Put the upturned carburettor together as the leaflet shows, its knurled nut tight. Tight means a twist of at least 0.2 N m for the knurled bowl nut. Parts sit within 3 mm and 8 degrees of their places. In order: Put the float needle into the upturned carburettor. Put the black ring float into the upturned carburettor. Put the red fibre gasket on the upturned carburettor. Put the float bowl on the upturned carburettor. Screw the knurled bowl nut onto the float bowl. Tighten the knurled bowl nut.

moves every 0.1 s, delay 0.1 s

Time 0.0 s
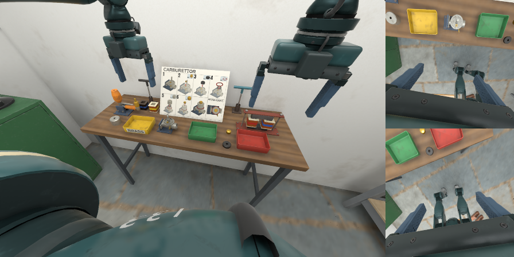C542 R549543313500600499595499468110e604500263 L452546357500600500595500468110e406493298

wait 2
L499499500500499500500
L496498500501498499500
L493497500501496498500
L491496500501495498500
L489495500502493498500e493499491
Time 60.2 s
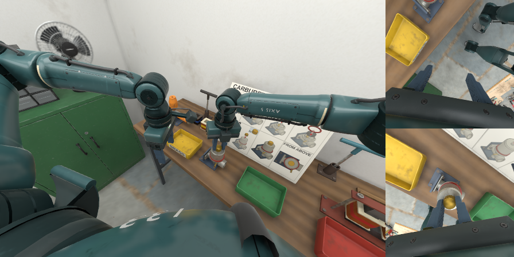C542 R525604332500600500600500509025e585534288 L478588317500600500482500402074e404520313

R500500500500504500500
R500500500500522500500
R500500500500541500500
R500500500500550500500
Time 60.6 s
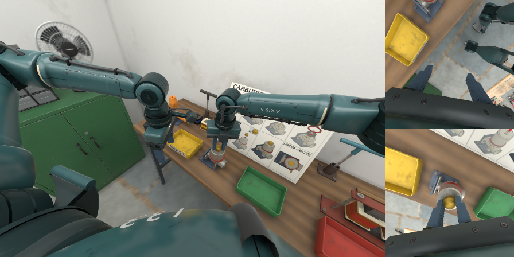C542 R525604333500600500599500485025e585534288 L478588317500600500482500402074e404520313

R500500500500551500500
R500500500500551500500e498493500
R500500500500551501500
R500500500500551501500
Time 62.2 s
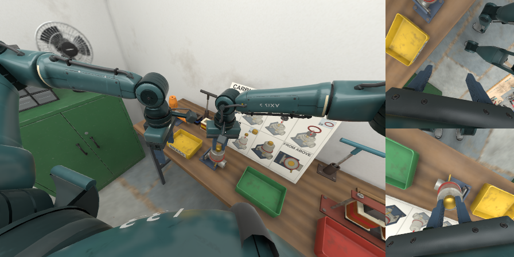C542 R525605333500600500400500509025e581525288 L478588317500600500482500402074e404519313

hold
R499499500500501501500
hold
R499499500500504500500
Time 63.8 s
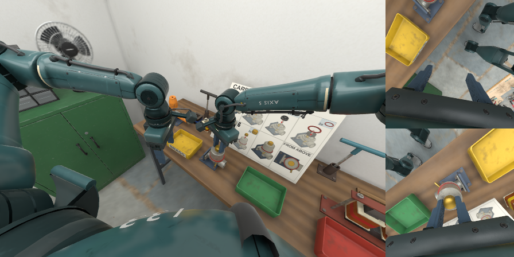C542 R525605333500600500451500587025e578520288 L478588317500600500482500402074e404520313

hold
R499499500500500501518
hold
hold
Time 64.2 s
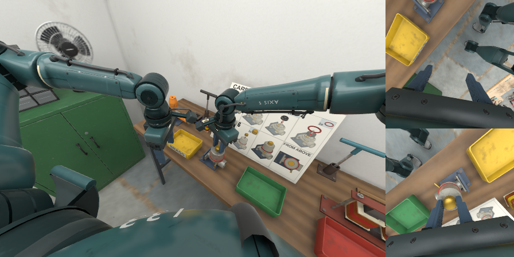C542 R524604333500600500451500587033e578520288 L478588317500600500482500402074e404520313

hold
R501499500
R500489499
R500477498
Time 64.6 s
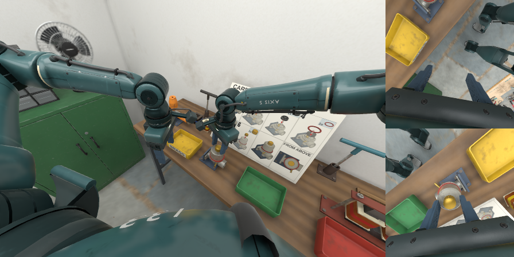C542 R524602332500600500451500587043e579519287 L478588317500600500482500402074e404520313

R500471489
R500470478
R500469466
R500470457
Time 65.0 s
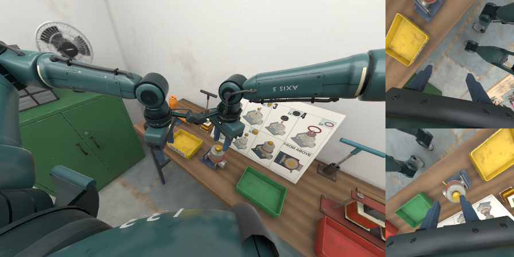C542 R525589323500600500451499587043e584509282 L478588317500600500482500402074e404520313

R500472454
R500475455
R500481463
R500487472
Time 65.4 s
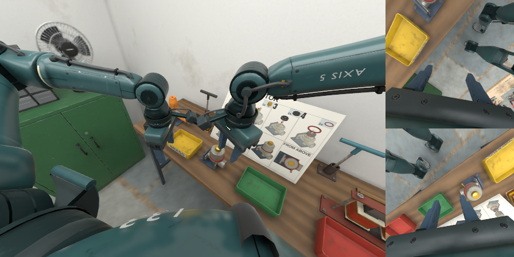C542 R525578305500600501452499587043e590499273 L478588317500600500482500402074e404520314

R500493484
hold
hold
hold
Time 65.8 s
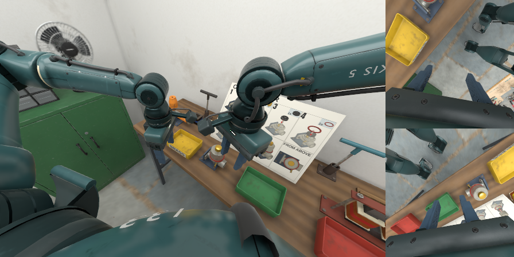C542 R525577301500600500452500588043e591497271 L478588317500600500482500402074e404520313

R500500500
hold
hold
hold
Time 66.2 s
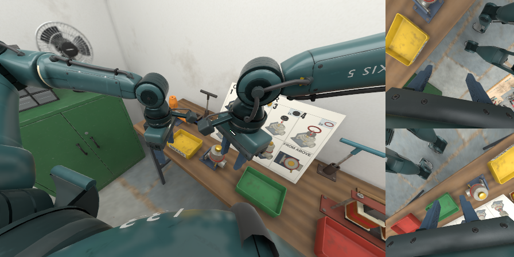C542 R525577301500600500451500587043e591497271 L478588317500600500482500402074e404520313

hold
hold
hold
hold
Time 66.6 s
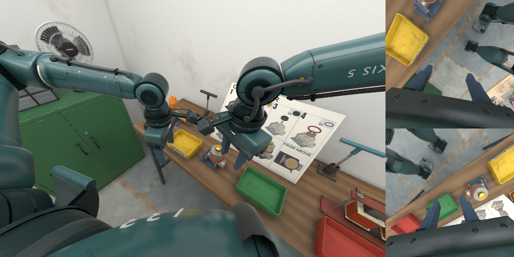C542 R525577301500600500451500587043e591497271 L478588317500600500482500402074e404520313

done
